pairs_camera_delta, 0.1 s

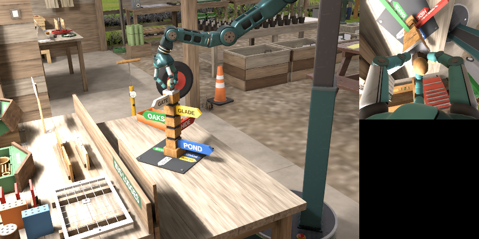R -47 -170 1788, 25 93 27, 95 -18 -26, 42, tips 0 -29 151, 25 15 151, -26 15 152. Base. Camera 892, -5 -93 -38

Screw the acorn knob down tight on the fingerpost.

position x=+0 y=-1 z=+0 rotation rx=-0.2 ry=-8.5 rz=-2.8 grip=+3 thumb thumb_x=+0 thumb_y=-2 thumb_z=+1 index index_x=+1 index_y=+1 index_z=+1 middle middle_x=-1 middle_y=+1 middle_z=+0 | base forward=+0 left=+0 turn_left=+0.0
